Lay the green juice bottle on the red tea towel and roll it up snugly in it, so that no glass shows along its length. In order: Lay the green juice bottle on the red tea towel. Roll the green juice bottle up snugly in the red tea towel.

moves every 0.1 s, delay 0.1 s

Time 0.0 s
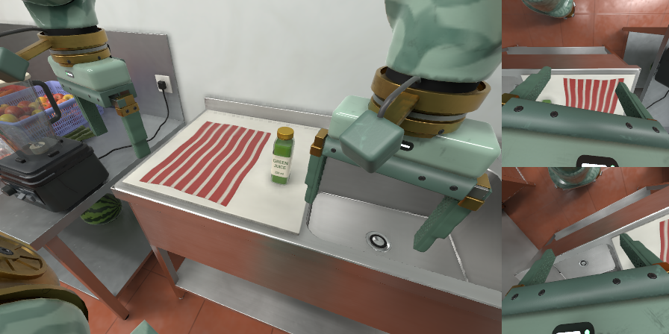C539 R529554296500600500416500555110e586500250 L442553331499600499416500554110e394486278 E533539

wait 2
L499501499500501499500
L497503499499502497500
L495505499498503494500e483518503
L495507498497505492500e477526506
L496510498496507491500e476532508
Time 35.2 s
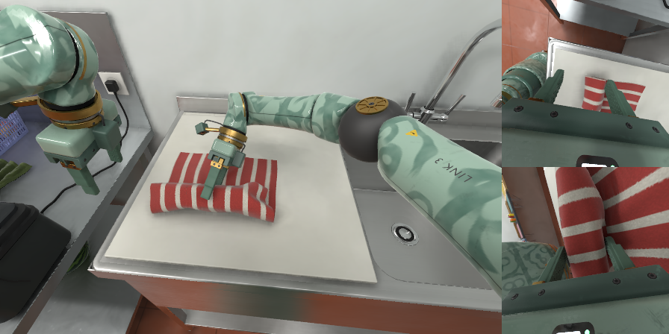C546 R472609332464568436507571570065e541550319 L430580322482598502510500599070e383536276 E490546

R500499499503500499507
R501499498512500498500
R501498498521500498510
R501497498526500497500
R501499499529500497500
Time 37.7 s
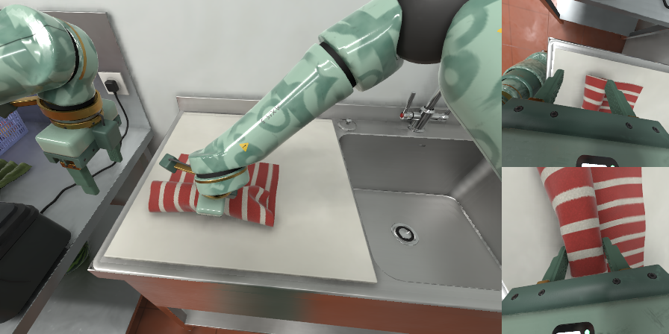C546 R472608332476590537509464593056e542513315 L430580322483598502510500599070e383536276 E490546

R499500499475500503500
R500500499475500503500
R500498499474500503500
R500496499474500503500
R500496498474500503500
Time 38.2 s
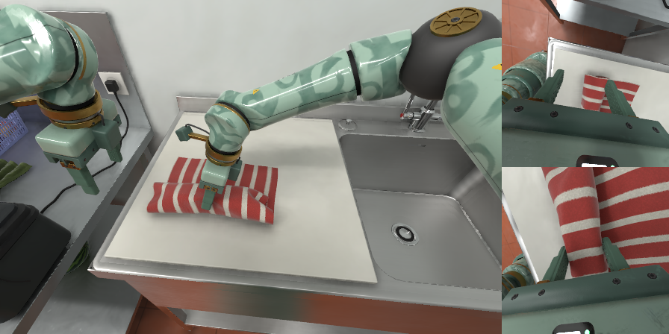C546 R472608333470595491510513599056e553527320 L430580322482598502510500599070e383536276 E490546

R500497498474500503500
R499499498474500502500
R499500498475499502500
R499502498477499502500
R500503498483500501500
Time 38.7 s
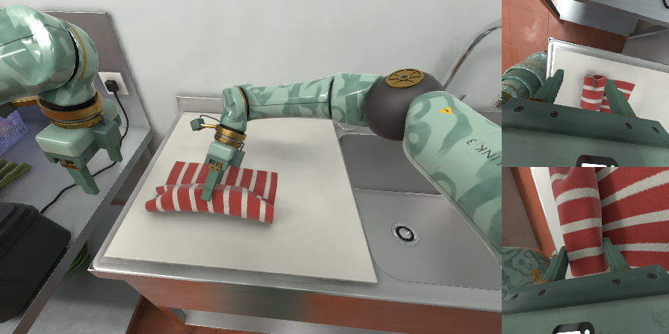C546 R472608333465577447508559581056e547543320 L430580322482598502510500599070e383536276 E490546

R500502497492500500500
hold
hold
hold
hold
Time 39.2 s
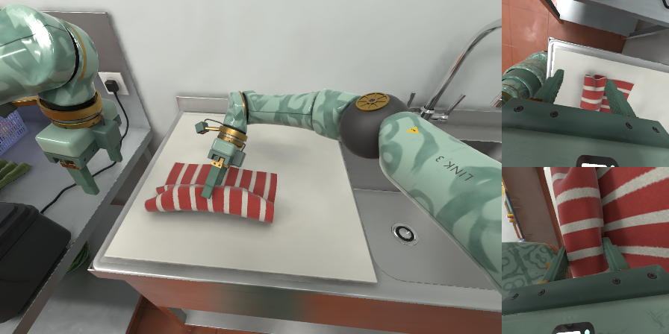C546 R472608333464568436507570571056e541549319 L430580322482598502510500599070e383536276 E490546

R500500498499500500510
R500499498499500500509
hold
hold
R500499499504500499508
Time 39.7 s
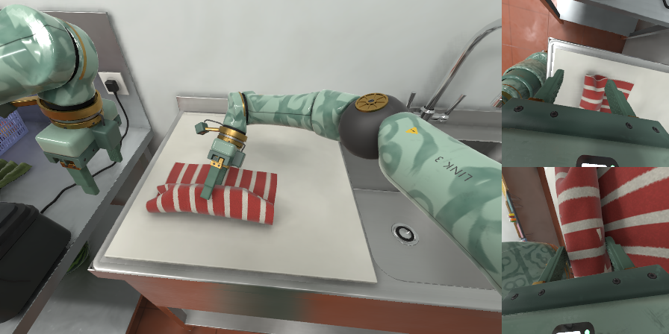C546 R472608332464567435507571570065e541549319 L430580322482598502510500599070e383536276 E490546

R501499499512500498500
R501498498520500498517
R501498498526500497500
R501499499529500496500
R500500499530500497500
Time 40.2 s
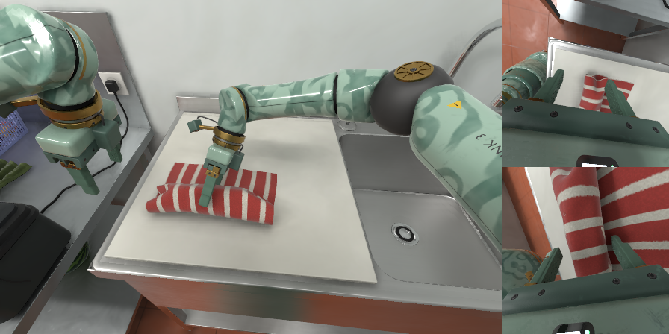C546 R472608332468587462510543590083e550539321 L430580322482598502510500599070e383536276 E490546

R500500498531500497500
R500500498531500497500e491456491 Le500500500
R500500498530500497500
R501500499530500496500
R502500499530501496489e465468482
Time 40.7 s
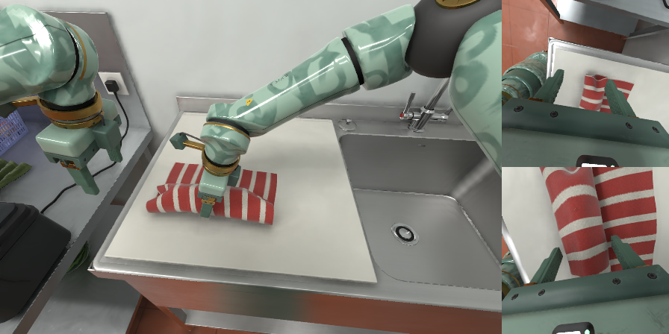C546 R472608332473595516509486599083e549517317 L430580322482598502510500599070e383536276 E490546

R501500500530501496500
R500499500529500497490
R500499501526500498500
R499499501519500499490e474506492
R499499500510500500486
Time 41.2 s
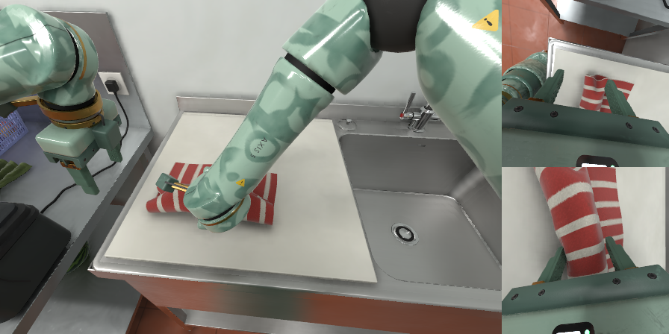C546 R472608332477576561507439579058e529507308 L430580322482598502510500599070e383536277 E490546

hold
hold
R500499500497500500494
R500499500490500501500
R500498500482501502500
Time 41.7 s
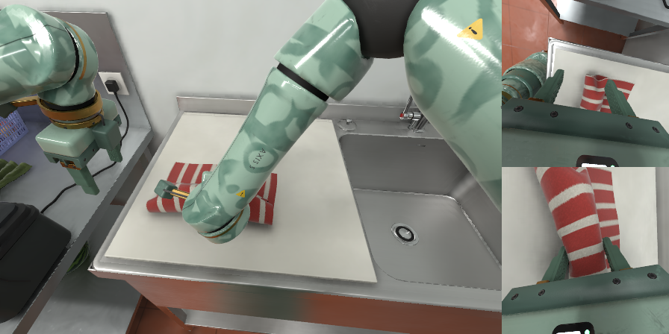C546 R472608332477575562507438578057e527509308 L430580322483598502510500599070e383536276 E490546

R500498499477501502500
R499499499475500503500
R499500499475500503500
R499501499475500503500
R499501499475500504500
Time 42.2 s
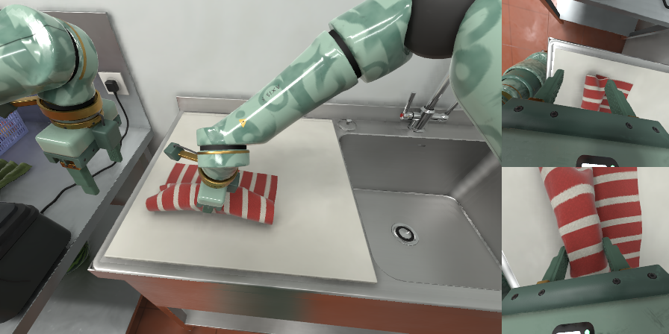C546 R472608332474594523510479597056e543511314 L430580322483598502510500599070e383536276 E490546

R499500500475500504500
R499497500475500503500
R499496499474500503500
R499497499474500503500
R500498499474500503500
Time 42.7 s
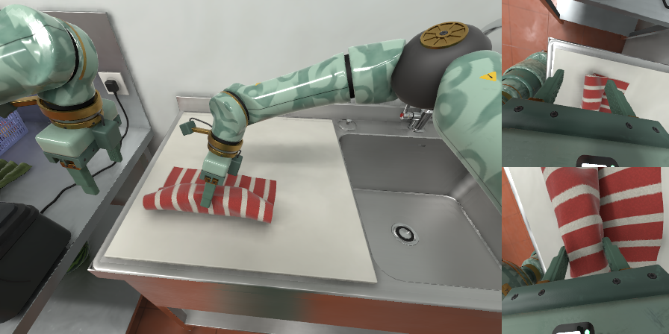C546 R472608332469592476510529595056e552528320 L430580322482598502510500599070e383536276 E490546

R500499499474500503500
R500500499476500502500
R500502499479500502500
R499502498484500502500
R499502498492499500500
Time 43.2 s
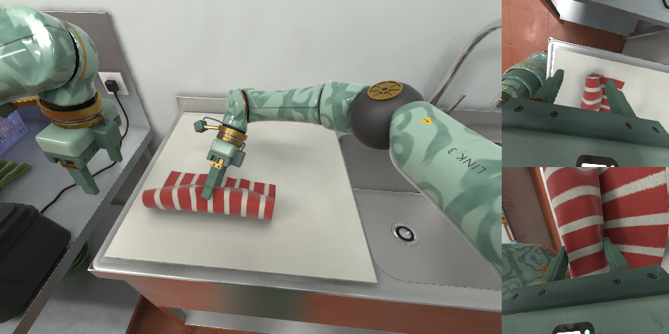C546 R472608333464570439508568573056e544545320 L430580322482598502510500599070e383536276 E490546

R500501498498499499500
R500501497
hold
hold
hold
R500501499500500500510
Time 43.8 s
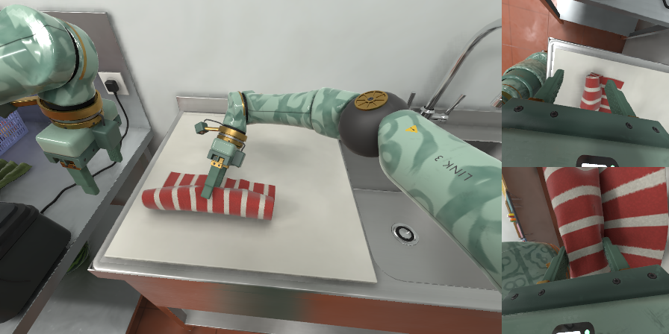C546 R472608332464568436507571570056e540548319 L430580322482598502510500599070e383536276 E490546

R500500499500500500509
hold
hold
R501499499502500499507
R501499499510500498500
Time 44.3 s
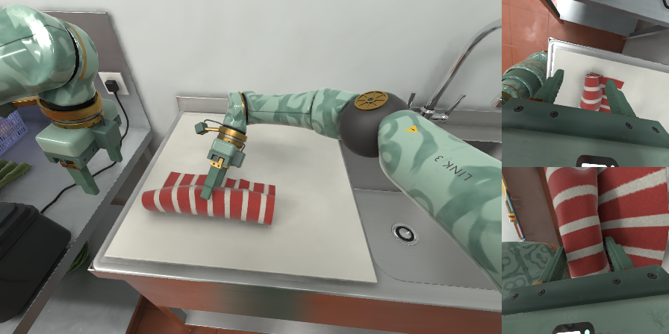C546 R472608332464568436507571570065e541548319 L430580322482598502510500599070e383536276 E490546

R501499500519500498516
R501499500525500498500
R501499499529500497500
R500499498531500496500
R500499498530500497500e501456494
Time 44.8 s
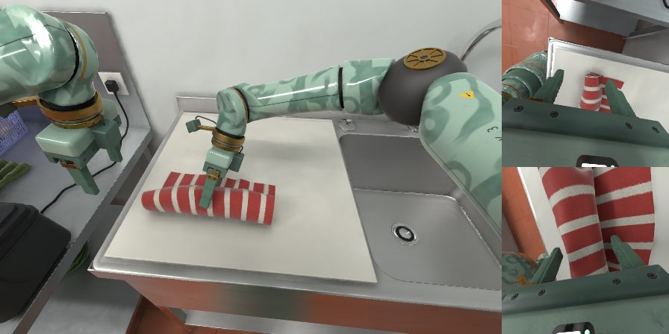C546 R472608332468590470510535593082e551535321 L430580322482598502510500599070e383536276 E490546

R500500499530500497500
R501500499530501497500e479456486
R501500498530501496500e475465485
R501500498530500496490e473478487
R501500500530500497500
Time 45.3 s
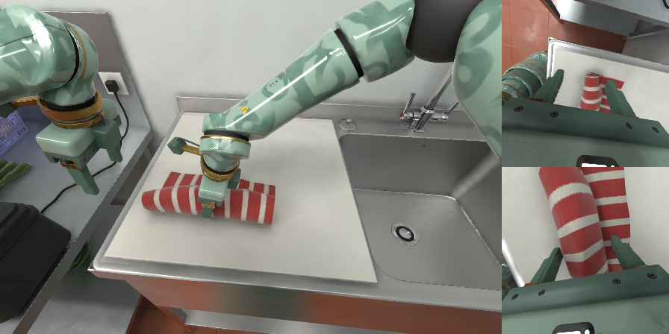C546 R472608332474594524509477597082e545512315 L430580322482598502510500599070e383536277 E490546

R500500501530500497491
R499499501527501498500
R499498501522501499486e471505491
R500499500512500499500
R500500500502500500500
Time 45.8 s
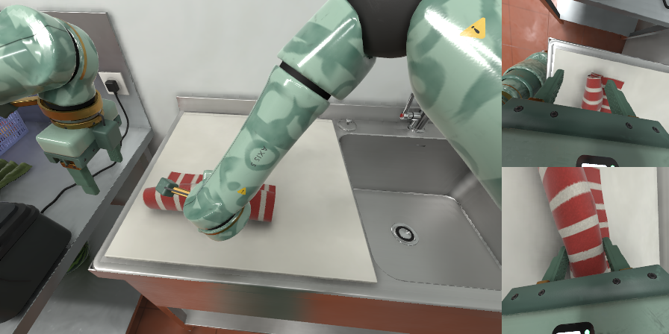C546 R472608332477573564507435576057e527509308 L430580322482598502510500599070e383536277 E490546

R499499501492500501500
R500498500484500501495
R500498500478500502500
R500499499475500503500
R499499499474500504500
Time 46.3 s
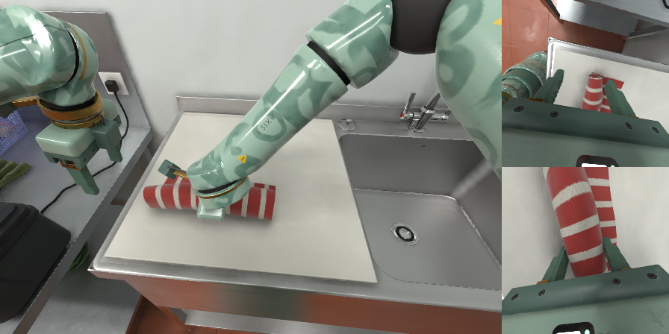C546 R472608332476587544508457590057e536509311 L430580322482598502510500599070e383536276 E490546

R499499499474500504500
R499500499474500503500
R499500499475500503500
R499498499475500503500
R500497498474500503500
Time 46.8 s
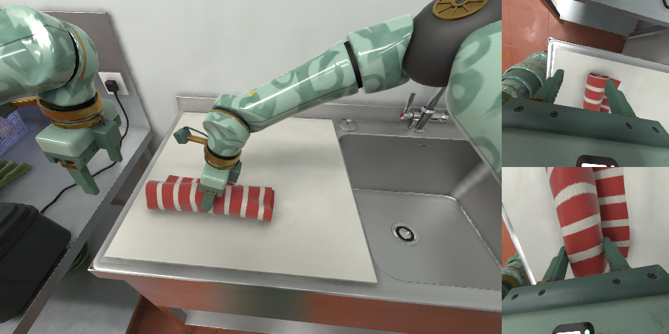C546 R472608333471596497510506599056e550520318 L430580322482598502510500599070e383536276 E490546

R500497498474500503500
R500498499474500503500
R500499498474500503500
R499500498475499502500
R499501498477499502500
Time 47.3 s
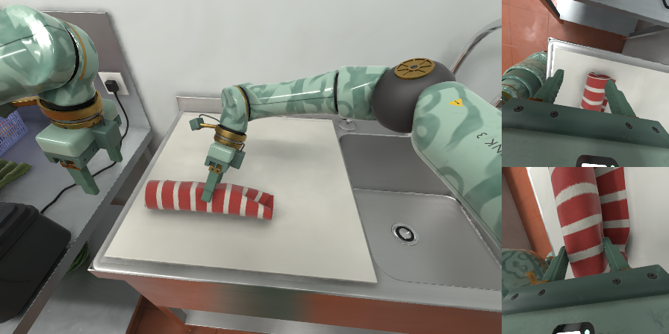C546 R472608333465581452509554584056e550538321 L430580322482598502510500599070e383536276 E490546

R499503498482500502500
R500502497490500500500
R500501497
hold
hold
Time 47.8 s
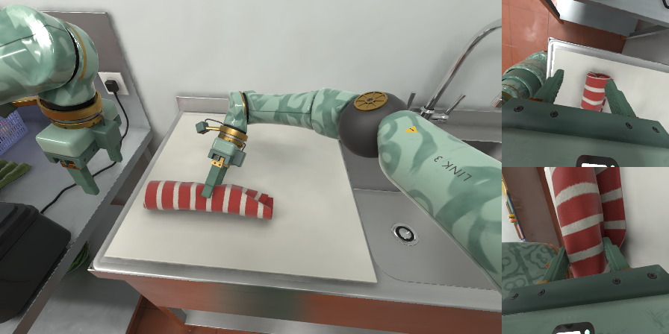C546 R472608333464568436507571570056e540548319 L430580322482598502510500599070e383536276 E490546

hold
R500500498500500500510
R500500498500500500509
hold
R500499499
R500499499502500500507
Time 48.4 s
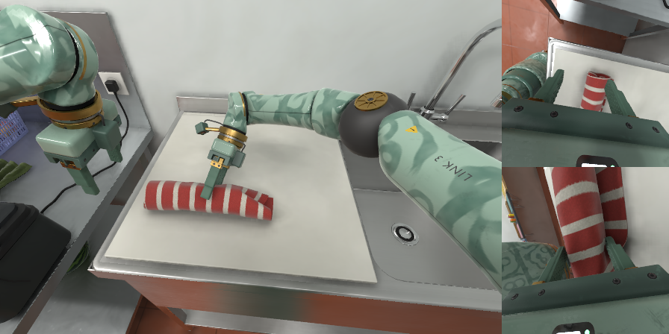C546 R472609332464568436507571570065e541548319 L430580322482598502510500599070e383536276 E490546

R501498499510499499500
R501498498519499498516
R501498498526500497500
R501499498529500497500
R500499499530500497500
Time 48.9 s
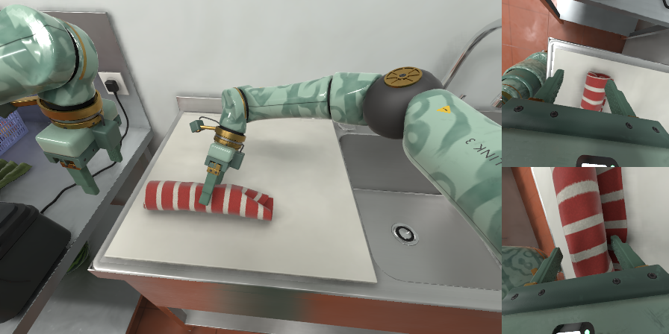C546 R472608332467583455509550586083e549539321 L430580322483598502510500599070e383536276 E490546

R500500499530500497500
R500500499530500497500e492455491
R500500498531500497500
R501500498530501496500e473461484
R502500499530501496490e476478488
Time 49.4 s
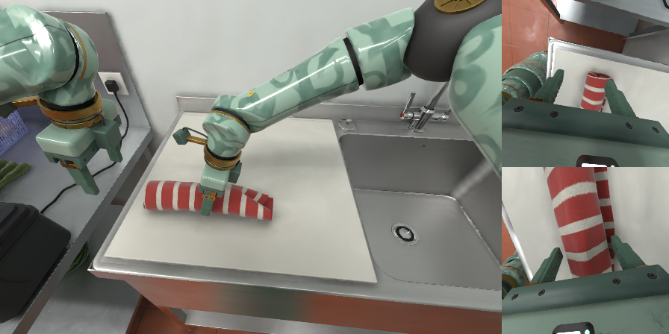C546 R472608332472596509509494599083e548516317 L430580322482598502510500599070e383536276 E490546

R501500500530500497500
R499499501530500498485
R499499501527501498500
R499499500522501498490
R499499500512500499486
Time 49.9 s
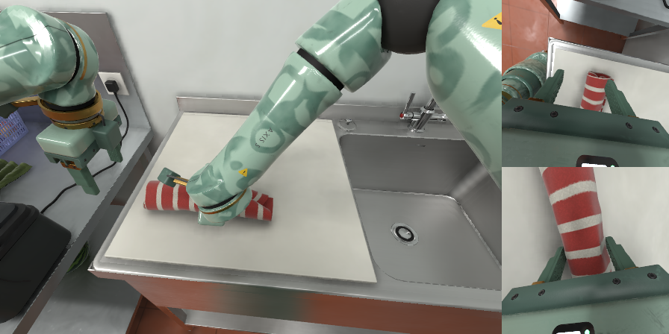C546 R472608332476579557507443582066e531509310 L430580322482598502510500599070e383536277 E490546

hold
hold
R500499500498500500494
R500498500492500501500
R500498500484500502500
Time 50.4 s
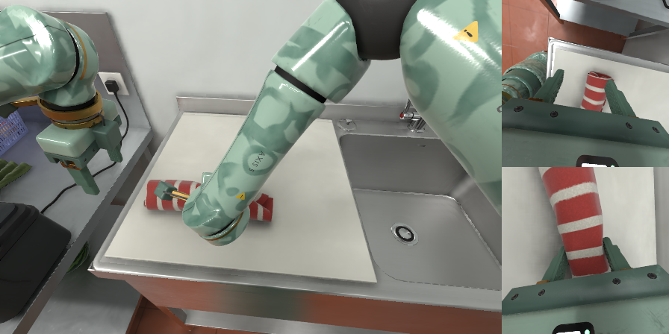C546 R472608332477573564507435576057e526509308 L430580322482598502510500599070e383536276 E490546

R501498500478500502500
R500498499476500503500
R499499498475500503500
R498500499475500503500
R499500500475500503500
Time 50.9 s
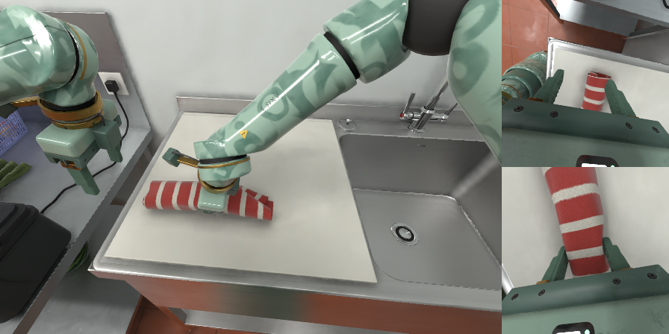C546 R472608332474592529508472596057e542511314 L430580322483598502510500599070e383536276 E490546

R500499500475500503500
R500497499475500503500
R499496499475500503500
R499496499475500503500
R500497499475500503500
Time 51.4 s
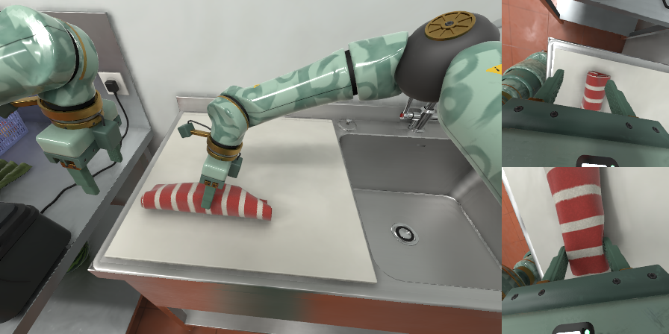C546 R472608332470594482510522597057e552528320 L430580322482598502510500599070e383536276 E490546

R500498499475499503500
R500499499475499503500
R499501500478500502500
R499502500483500502500
R500502498491500501500
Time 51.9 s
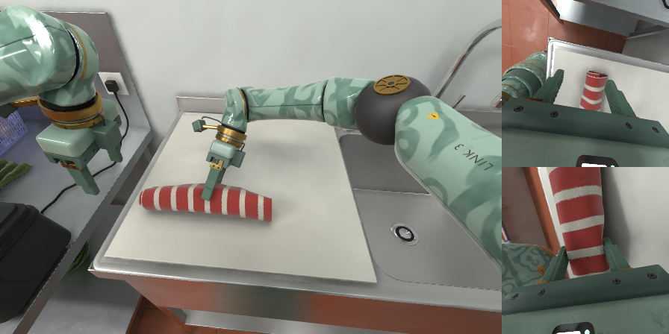C546 R472608332465573441507565576057e544544320 L430580322482598502510500599070e383536276 E490546

R500501498
hold
hold
hold
hold
hold
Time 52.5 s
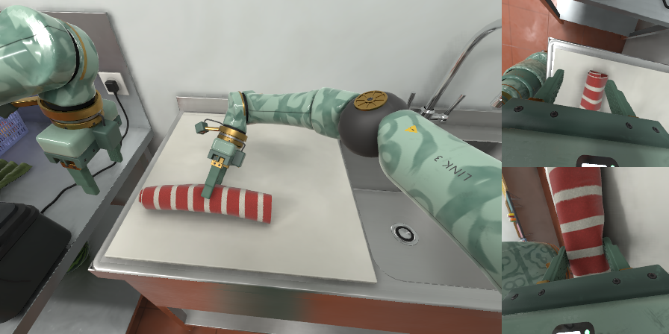C546 R472608332464568436507571570057e540548319 L430580322482598502510500599070e383536276 E490546

R500501498500500500510
R500501498500500500508
R500500499
hold
R500499500502499499507
R501500499509499498500
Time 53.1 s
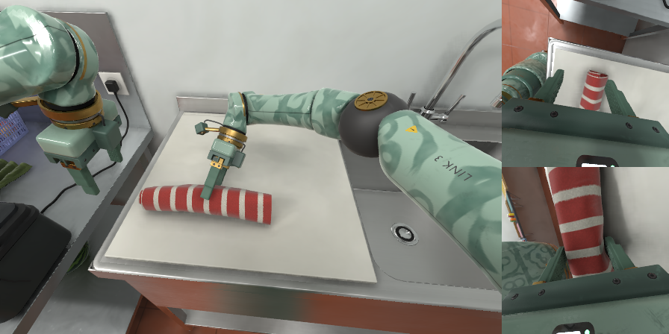C546 R472608332464568436507571570065e541548319 L430580322482598502510500599070e383536276 E490546

R501500499518500498516
R501499499525500497500
R501498499529500497500
R501499499530500497500
R500500499530500497500e504457494
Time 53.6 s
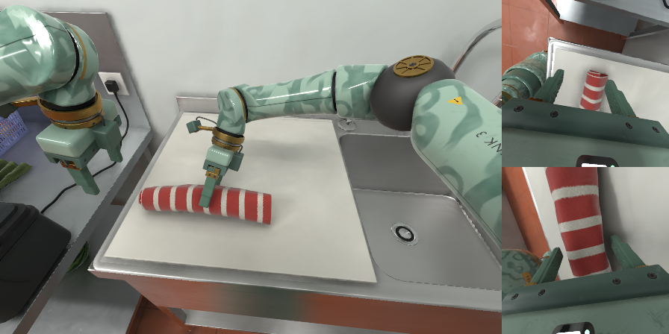C546 R472609332468588464509541591082e550535321 L430580322482598502510500599070e383536276 E490546

R500500499531500497500
R500500499531500497503e482457487
R501500498530500497500e479468487
R502500498530501497490e477480489
R501500500530501497500
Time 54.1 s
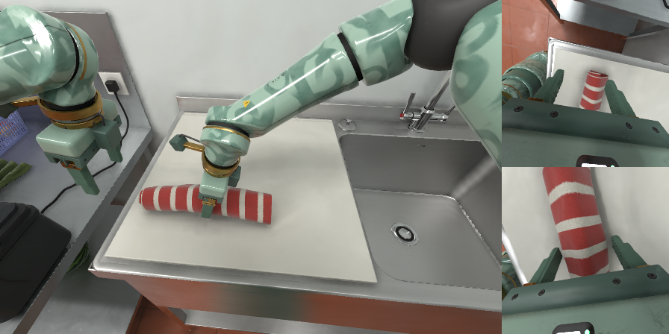C546 R472608332473595518508483598085e546513315 L430580322483598502510500599070e383536277 E490546

R500499501530500497493
R499499501527500497500 L500500499
R499499501523501498490
R499499500513500500487
R500499500504500500500
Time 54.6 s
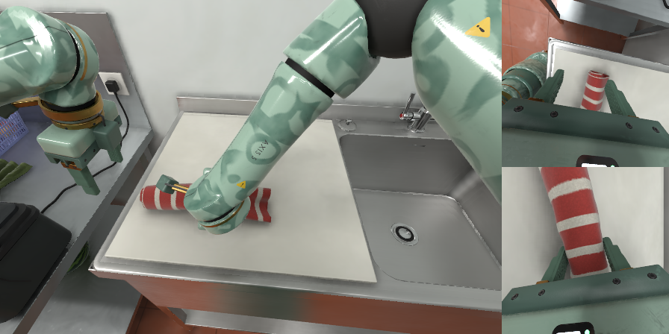C546 R472609332477575562506437577058e527509308 L430580322482598502510500599070e383536277 E490546

hold
R500499500499500500494
R500498500492500501500
R500497500484501502500
R500498500478501503500
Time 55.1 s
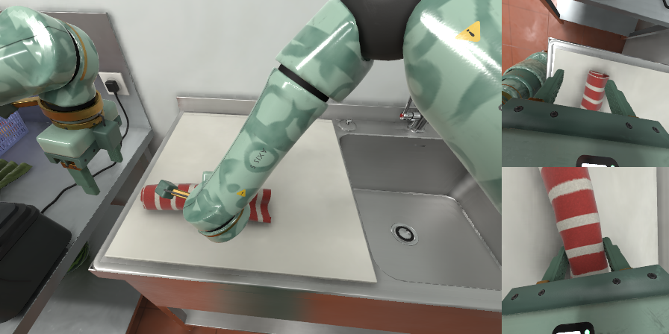C546 R472608332477576561506438579057e529509309 L430580322483598502510500599070e383536277 E490546

R500499499475500503500
R499499498474500503500
R498500498474500504500
R498502499477499504500
R499504500482499503500
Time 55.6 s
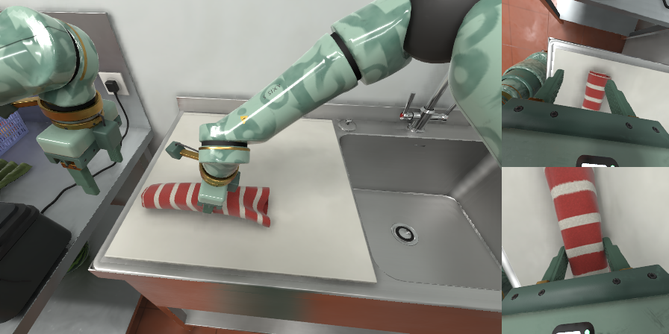C546 R472609332473594520509482598057e546514316 L430580322483598502510500599070e383536276 E490546

R500503499490500501500
hold
hold
hold
R501501498499500499523
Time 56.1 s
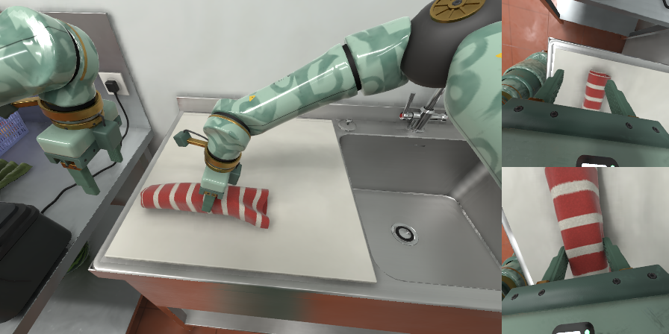C546 R472610333471596503509499600057e550521318 L430580322482598502510500599070e383536277 E490546

R501500498
R501494498
R502485499
R506475498
R510467497
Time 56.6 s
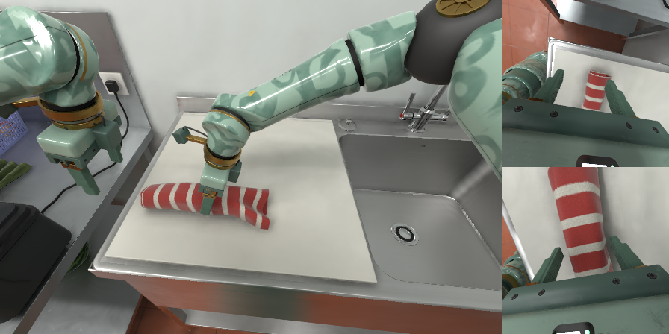C546 R472608332472596503509500600080e551519318 L430580322483598502510500599070e383536276 E490546

R517464494
R526466490500499500500
R533468488
R537470487500500500500
R538472486
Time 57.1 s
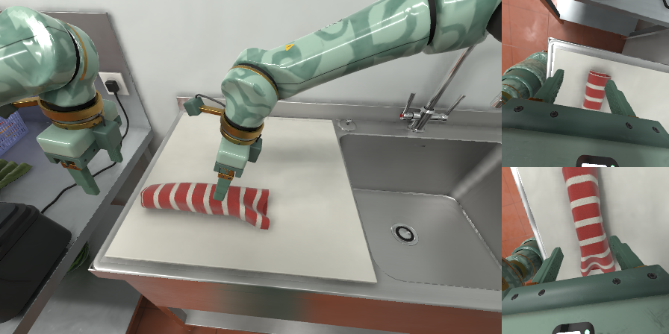C546 R483588329471596503509500600080e565507313 L430580322483598502510500599070e383536276 E490546

R536474486
R528480489
R518487493
R508494497
R502498499
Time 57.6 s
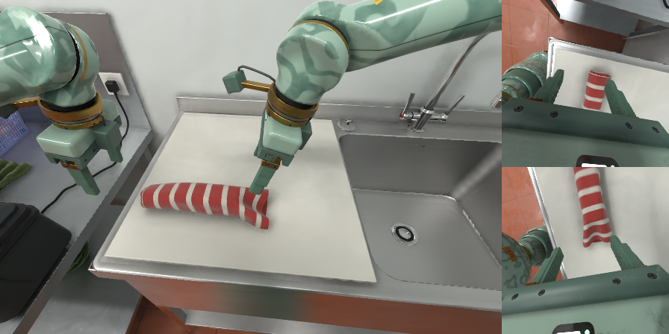C546 R500576323471596503509499600080e583501305 L430580322482598502510500599070e383536277 E490546

hold
hold
hold
hold
hold
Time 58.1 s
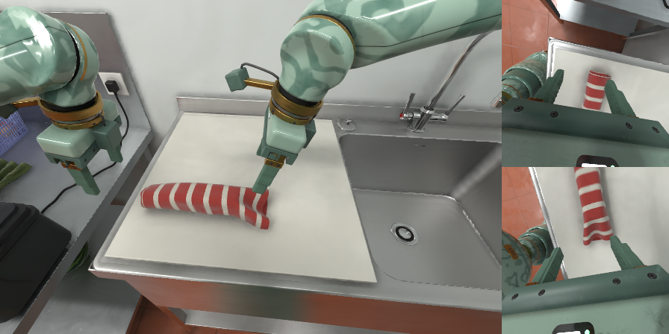C546 R500576323471596503509500600080e584501305 L430580322482598502510500599070e383536276 E490546

hold
hold
hold
hold
hold
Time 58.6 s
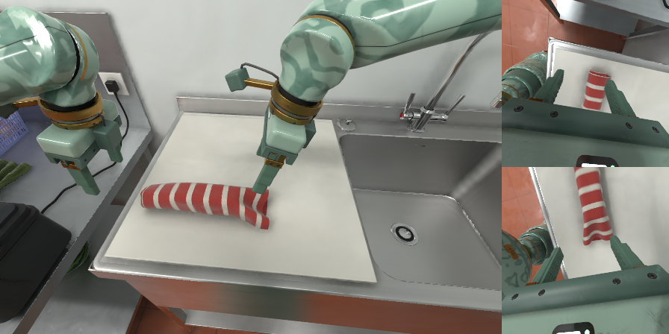C546 R500576323471596503509500600080e584501305 L430580322482598502510500599070e383536276 E490546

done
